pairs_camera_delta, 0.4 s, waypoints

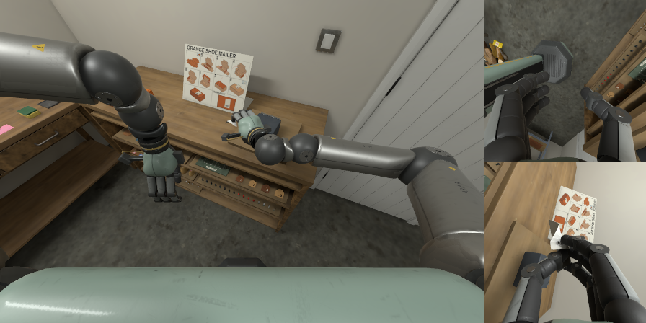R -7 -150 585, -33 -52 79, -12 -81 -58, 0, tips 0 -3 144, 23 3 146, 0 9 147, -23 -2 143. L -199 77 472, 0 75 66, 0 -66 75, 50, tips 0 34 145, 23 -33 146, 0 -33 146, -23 -33 146. Base. Head 0 53. Camera 595, 0 -60 -80

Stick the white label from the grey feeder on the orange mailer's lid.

R: position x=+0 y=+0 z=+0 rotation rx=+0.0 ry=+0.1 rz=+0.0 thumb thumb_x=+0 thumb_y=+9 thumb_z=-4 index index_x=+0 index_y=+0 index_z=+0 middle middle_x=+0 middle_y=-19 middle_z=-10 ring ring_x=+0 ring_y=-1 ring_z=+0 | L: position x=+0 y=+0 z=+0 rotation rx=+0.0 ry=+0.1 rz=-0.1 grip=-1 thumb thumb_x=+0 thumb_y=+0 thumb_z=+0 index index_x=+0 index_y=+0 index_z=+0 middle middle_x=+0 middle_y=+0 middle_z=+0 ring ring_x=+0 ring_y=+0 ring_z=+0 | base forward=+14 left=+90 turn_left=-3.1
